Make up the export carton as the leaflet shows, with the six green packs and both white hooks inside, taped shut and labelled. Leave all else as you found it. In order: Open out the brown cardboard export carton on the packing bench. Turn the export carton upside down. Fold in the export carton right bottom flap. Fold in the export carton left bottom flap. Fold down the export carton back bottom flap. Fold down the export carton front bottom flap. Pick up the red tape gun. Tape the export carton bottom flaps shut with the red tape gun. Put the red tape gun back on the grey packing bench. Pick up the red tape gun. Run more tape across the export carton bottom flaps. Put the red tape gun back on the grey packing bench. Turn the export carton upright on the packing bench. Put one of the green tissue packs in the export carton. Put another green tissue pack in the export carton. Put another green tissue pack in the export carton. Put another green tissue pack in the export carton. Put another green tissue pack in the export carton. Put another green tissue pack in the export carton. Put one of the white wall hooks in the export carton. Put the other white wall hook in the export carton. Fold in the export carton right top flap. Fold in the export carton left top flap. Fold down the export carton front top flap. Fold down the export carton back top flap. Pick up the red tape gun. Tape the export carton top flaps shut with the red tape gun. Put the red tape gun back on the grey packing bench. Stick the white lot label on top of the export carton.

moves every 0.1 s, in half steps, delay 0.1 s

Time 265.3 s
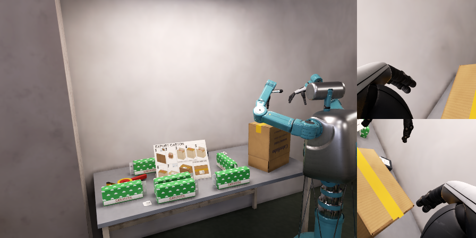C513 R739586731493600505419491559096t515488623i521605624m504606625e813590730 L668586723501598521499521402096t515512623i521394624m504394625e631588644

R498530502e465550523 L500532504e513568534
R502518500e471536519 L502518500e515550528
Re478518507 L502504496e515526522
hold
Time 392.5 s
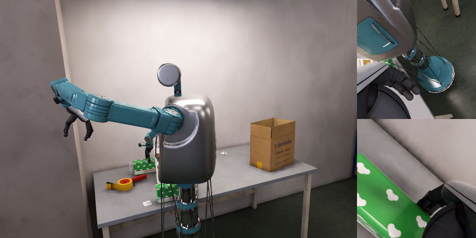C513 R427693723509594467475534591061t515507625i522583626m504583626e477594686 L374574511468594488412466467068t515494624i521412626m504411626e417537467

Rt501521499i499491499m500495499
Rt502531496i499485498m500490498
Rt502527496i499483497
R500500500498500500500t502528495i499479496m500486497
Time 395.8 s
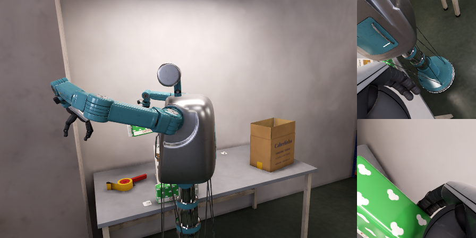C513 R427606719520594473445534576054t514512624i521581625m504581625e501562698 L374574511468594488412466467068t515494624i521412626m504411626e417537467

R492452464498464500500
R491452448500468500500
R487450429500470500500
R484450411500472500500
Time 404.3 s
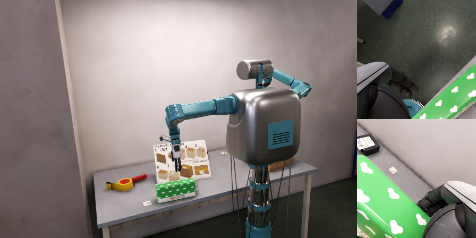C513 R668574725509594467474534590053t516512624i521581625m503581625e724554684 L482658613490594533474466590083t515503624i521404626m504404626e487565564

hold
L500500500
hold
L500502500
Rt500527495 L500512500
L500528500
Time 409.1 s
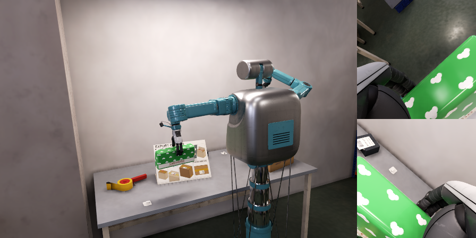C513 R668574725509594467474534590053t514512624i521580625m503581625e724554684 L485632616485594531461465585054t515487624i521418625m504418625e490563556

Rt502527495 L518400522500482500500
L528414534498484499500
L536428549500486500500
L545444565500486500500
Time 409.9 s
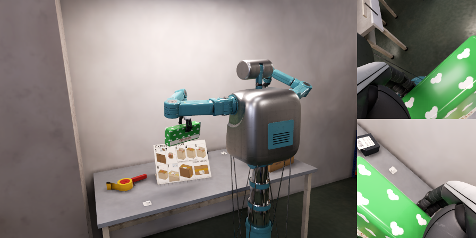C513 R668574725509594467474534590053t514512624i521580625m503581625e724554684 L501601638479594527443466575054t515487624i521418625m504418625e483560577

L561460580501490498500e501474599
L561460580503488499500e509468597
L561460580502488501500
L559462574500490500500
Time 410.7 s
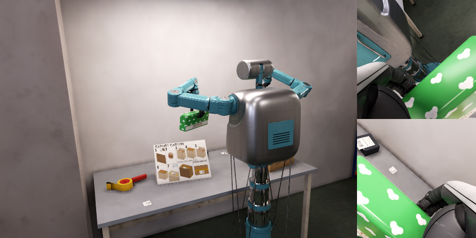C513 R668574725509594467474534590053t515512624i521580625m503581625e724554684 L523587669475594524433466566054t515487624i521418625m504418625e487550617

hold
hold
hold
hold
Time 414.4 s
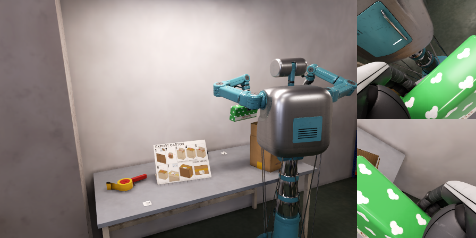C513 R754574726500594466499534594053t515512624i521580625m503581625e798554673 L629587717481593531452464580054t516487624i521418625m504418625e572546687

L602504521502500500500
L604504522504500501500
L604504522504500501500
L601502523e602496519
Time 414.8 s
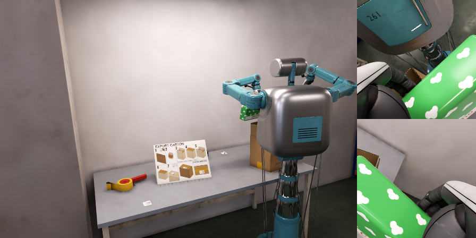C513 R754574726500594466499534594053t515512624i521580625m503581625e798554673 L651588722480593532452462579054t516487624i521418625m504418625e592545696

L601502523504500501500e602494509
L596502520e604496503
L588502518t501472495m500510498e599500496
L566502516e577500492
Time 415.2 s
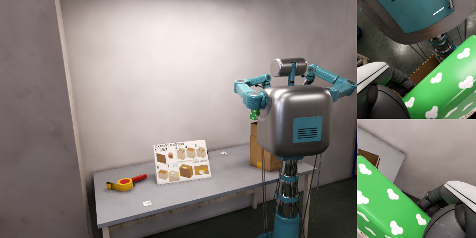C513 R754574726500594466499534594053t515512624i521580625m503581625e798554673 L673589727479592533453460579054t516487624i521418625m504418625e615545699

L541500511504500499500
L518498504
L504498501502500500500
hold
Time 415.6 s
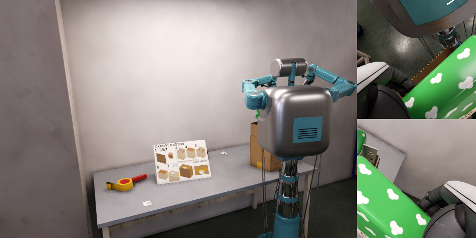C513 R754574726500594466499534594053t515512624i521580625m503581625e798554673 L683590730479591535452459578054t515487624i521418625m504418625e626545698

hold
L500512500
L500530502502500500500
Rt501527495m501489498 L497556504504500501500
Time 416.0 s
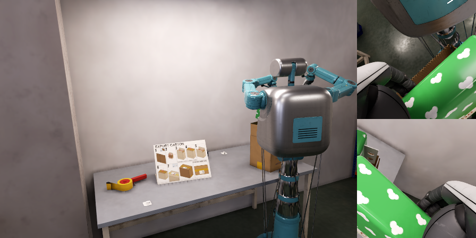C513 R754574726500594466498534594053t515512624i521580625m503581625e798554673 L683591730478591535453459578054t515487624i521418625m504418625e627545698

L497576504505500503500
L499592504505500503500e494540507
L499598504507500504500e500552508
L497600505505500503500e497562504
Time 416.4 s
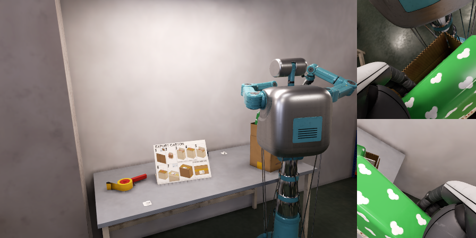C513 R754574726500594466499534594053t515512624i521580625m504581625e798554673 L683607731477590538453456576054t515487624i521418625m504418625e625553699

L496600507505500503500e502572500
L496596507e503570496
L497596505504500501500
L497586505504500501500e506560491
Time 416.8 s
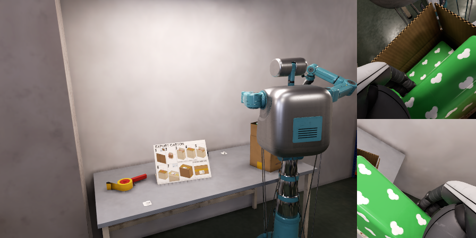C513 R754574726500594466499534594053t515512624i521580625m504581625e798554673 L682629733474588541454452575054t515487624i521418625m504418625e626568699

L495580505e510556490
L495574505
L495566505
L497556505
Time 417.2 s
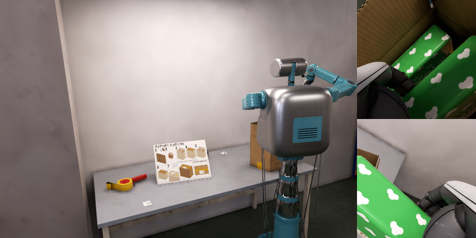C513 R754574726500594466499534594053t515512624i521580625m504581625e798554673 L681647734474587542455450574054t515487624i521418625m504418625e628579697

L499548506e515536485
L497538505
L497528504
L497518504
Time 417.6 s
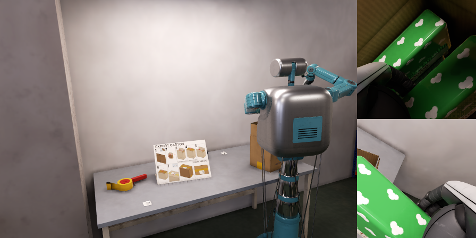C513 R754574726500594466499534594053t515512624i521580625m504581625e798554673 L680658735474587542455451574054t515487624i521418625m504418625e631587694

L497512504
L497506504
hold
hold
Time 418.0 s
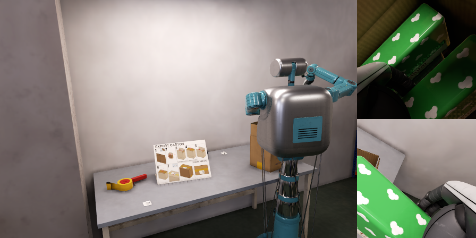C513 R754574726500594466499534594053t515512624i521580625m504581625e798554673 L680661736474587542455451574054t515486624i521417625m504417625e632588693

L498502502t500480497i500514499m500509499
Lt500493500i500505500m500503500
Lt500501500i500499500m500499500
Lt500501500i500499500m500499500
Lt500501500i500498500m500498500
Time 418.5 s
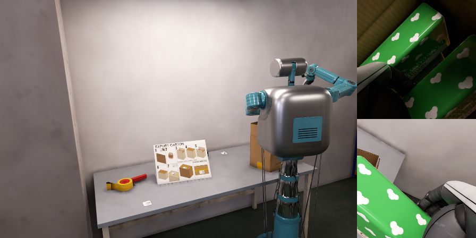C513 R754574726500594466499534594053t515512624i521580625m504581625e798554673 L680661736474587542455451574057t515488625i521416625m504416626e632588693

Lt500502500i500498500m500498500
Lt500506500i500495500m500495500
Rt503527495 Lt500507500
Lt500504500i500499500m500499500
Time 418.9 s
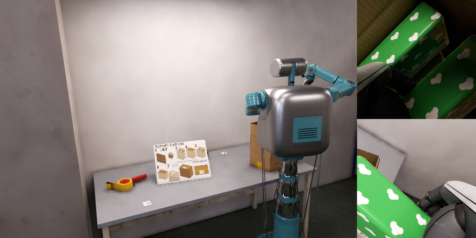C513 R754574726500594466499534594053t515512624i521580625m504581625e798554673 L680661736474587543455450574063t515491625i521413625m504413626e632588693

Lt500500499i500502500m500502500
Lt500499500
Lt500499500
hold
L500498500
L500490500
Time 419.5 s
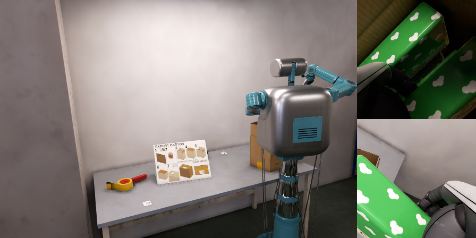C513 R754574726500594466499534594053t515512624i521580625m504581625e798554673 L680661736474587543455450574067t515494624i521413625m504413626e632588693

L500478500
L500460498
L503444495
L506428491498500500500
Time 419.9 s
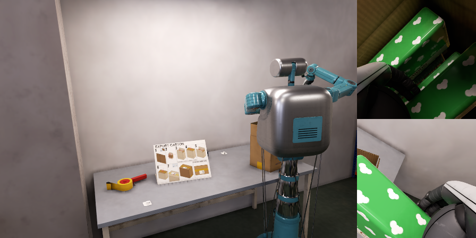C513 R754574726500594466499534594053t515512624i521580625m504581625e798554673 L680656736474587543455450574067t515494624i521413625m504413626e630586695

L507414487496500499500
L510404484494500499500
L510400484495500497500e489448514
L509396488495500497500e490442510
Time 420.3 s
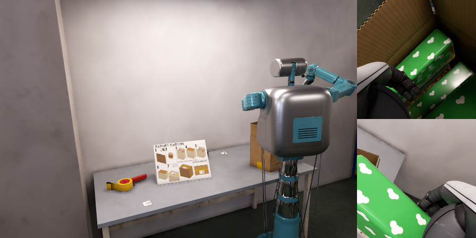C513 R754574726500594466499534594053t515512624i521580625m504581625e798554673 L682638733475588541454452575066t515494625i521413625m504413626e626578698

L506394489493500496500e498432510
L502400490493496496500e498426508
L497410495495494497500e491432502
L488430500496486497500e484454501
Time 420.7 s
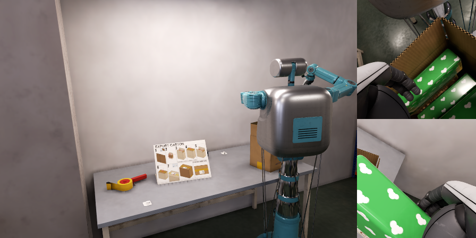C513 R754574726500594466499534594053t515512624i521580625m504581625e798554673 L683616730477590537452457577066t515494625i521413625m504413626e624564700

L477452501496476499500e479476504
L466472505498470500500e466486505
L455482509498470500500e456490505
L443478511500474500500
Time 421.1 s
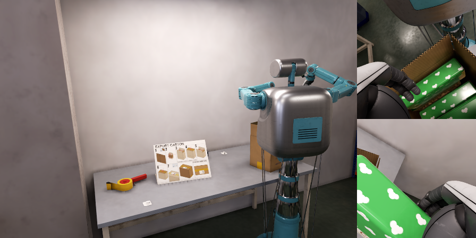C513 R754574726500594466499534594053t515512624i521580625m504581625e798555673 L679605730473591531440459569066t515494625i521413625m504413626e619557700

L429474510500478500500
L414468513500484500500
Rt501527495 L403464515500488500500
L401462516500488500500
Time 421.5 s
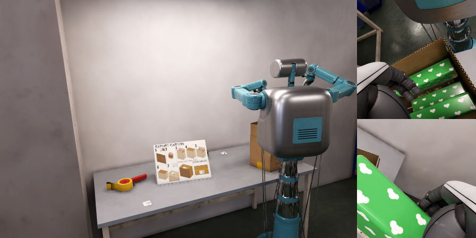C513 R754573726500594466498534594053t515512624i521580625m504581625e798555673 L664599733469591526430459558066t515494625i521413625m504413626e605555700

L401462514500490502500e428480481
L401460514498490502500e435476478
L401460514498490502500
L403464516500490500500
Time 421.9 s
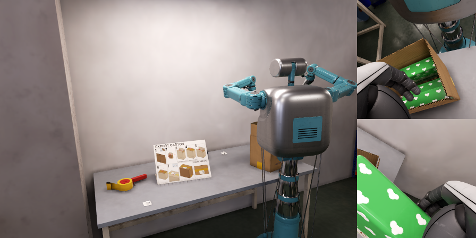C513 R754573726500594466498534594053t515512624i521580625m504581625e798554673 L642590735467591524425459552066t515494625i521413625m504413626e589551696

L403462517500490500500
L405462513500490502500
L414466511500490502500
L437476509500492502500
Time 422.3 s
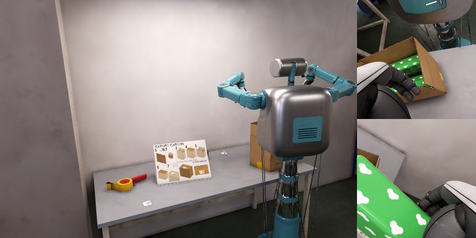C513 R754574726500594466499534594053t515512624i521580625m504581625e798554673 L621582738465591521421460547066t515494625i521413625m504413626e578548691

L460484508
L481492504500498500500
L494496501
Le498494498
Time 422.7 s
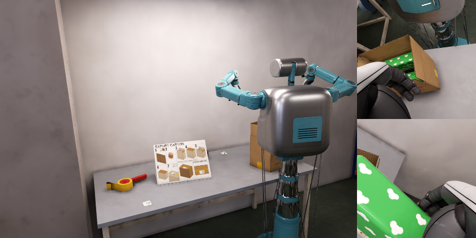C513 R754574726500594466499534594053t515512624i521580625m504581625e798554673 L611578740465592519420460544066t515494625i521413625m504413626e575547689

hold
hold
R485504501500496500500
R465508503502492500500
